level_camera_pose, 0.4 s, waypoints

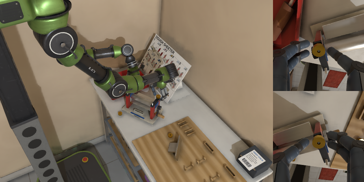R 127 1072 1089, 1 100 0, 71 -1 -70, 37, tips 0 -28 145, 12 26 146, -12 26 146. L -23 1071 1181, -2 100 1, 59 2 -80, 36, tips 0 27 145, 12 -26 146, -12 -26 146. Base. Camera 1223, 0 69 73, 100 0 0
R532768522501600500571499430037t500500500i500500500m500500500 L494768545498600501559502420036t500500500i500500500m500500500 B500500500

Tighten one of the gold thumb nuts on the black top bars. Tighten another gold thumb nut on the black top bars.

R531768522499600500600501504024t500509499i500493499m500492499 L494768545500600500599500489024t500493500i500507500m500508500
